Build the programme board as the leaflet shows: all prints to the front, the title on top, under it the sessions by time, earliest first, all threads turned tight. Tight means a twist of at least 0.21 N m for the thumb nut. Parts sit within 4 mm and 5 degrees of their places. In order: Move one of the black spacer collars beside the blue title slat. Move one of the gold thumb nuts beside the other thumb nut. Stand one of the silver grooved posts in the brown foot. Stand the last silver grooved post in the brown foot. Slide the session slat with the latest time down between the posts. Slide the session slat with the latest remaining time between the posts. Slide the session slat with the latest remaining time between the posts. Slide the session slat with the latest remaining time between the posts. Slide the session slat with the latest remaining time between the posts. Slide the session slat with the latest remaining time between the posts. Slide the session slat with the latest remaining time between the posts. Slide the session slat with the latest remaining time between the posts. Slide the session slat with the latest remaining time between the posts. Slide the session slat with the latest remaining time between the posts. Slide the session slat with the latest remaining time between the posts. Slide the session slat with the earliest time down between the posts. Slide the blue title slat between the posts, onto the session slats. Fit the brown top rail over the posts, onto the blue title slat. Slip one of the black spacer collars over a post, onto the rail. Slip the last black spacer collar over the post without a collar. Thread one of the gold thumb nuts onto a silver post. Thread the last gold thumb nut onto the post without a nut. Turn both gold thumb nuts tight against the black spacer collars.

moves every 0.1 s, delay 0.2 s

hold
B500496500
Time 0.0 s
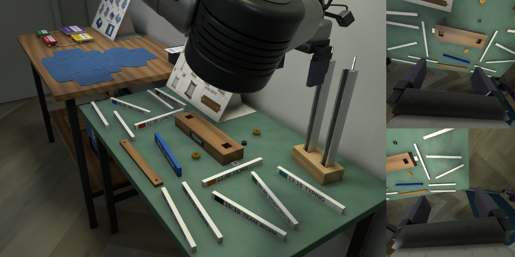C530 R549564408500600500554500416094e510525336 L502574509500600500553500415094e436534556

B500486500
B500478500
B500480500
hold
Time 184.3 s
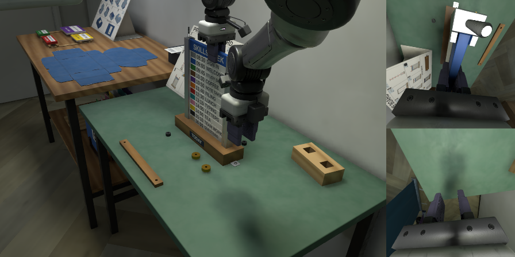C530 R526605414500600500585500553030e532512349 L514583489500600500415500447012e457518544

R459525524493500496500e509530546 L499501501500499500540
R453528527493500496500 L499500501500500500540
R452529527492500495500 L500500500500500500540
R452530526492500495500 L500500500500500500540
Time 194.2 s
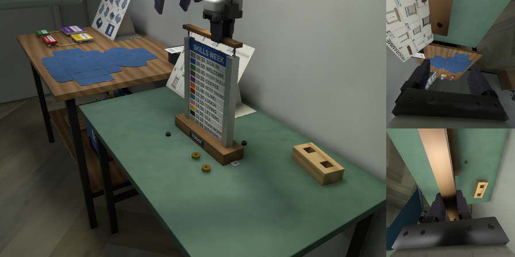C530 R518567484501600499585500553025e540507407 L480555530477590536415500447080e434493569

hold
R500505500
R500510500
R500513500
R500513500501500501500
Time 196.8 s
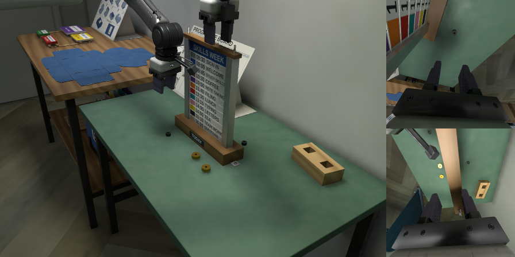C530 R513567480500600500585500553044e540507405 L474619508491599508434500425040e430533560

R499524450 L506541494497495494500
R511530450 L504527496498497496500
R517534451 L503513499
R518534451e493506450
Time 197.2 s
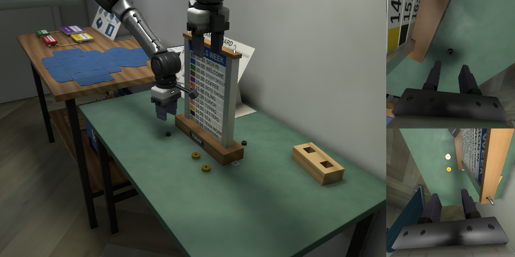C530 R508572461500600500585500553044e542509391 L476639504499600501441500419040e428547552

R517533451
R517532451
R518533452
R518533452
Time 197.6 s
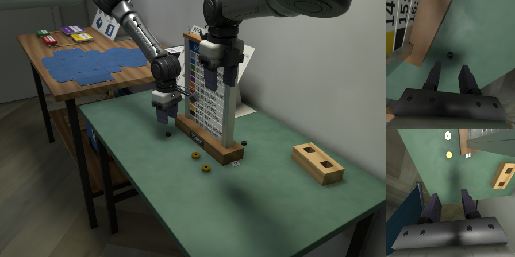C530 R515587441500600500585500553044e539513370 L476641504500600501442500419040e428549550

R516531455
R514527459
R511521469
R508514479
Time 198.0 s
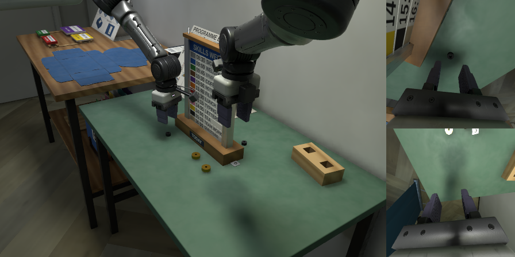C530 R524601419499600500585500553044e531515349 L476641504500600501442500419040e428549550

R504507490
hold
hold
hold
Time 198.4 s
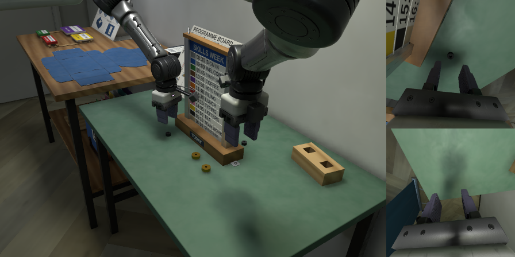C530 R526605413500600500585500553044e529515345 L476641504500600501442500419040e428549550

hold
L500509500
L500519500499500500500
L500528499
L501532499e503514483
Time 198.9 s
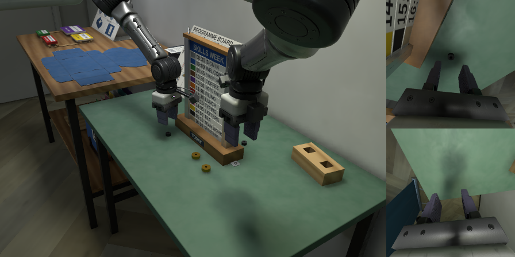C530 R526605414500600500585500553044e529515345 L476644505500600501442500419040e428549550

L501527500e503511485
L500518500e502508490
L500509501
hold
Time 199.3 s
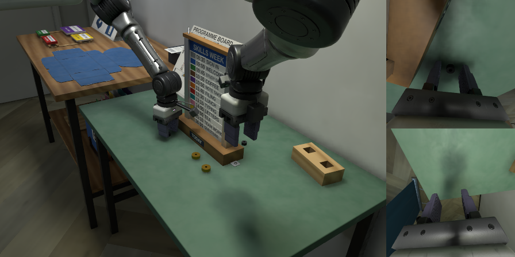C530 R526605413500600500585500553044e529515345 L477656504500600500442500419040e429555543

L500500500
hold
L499500500500499500460
hold
hold
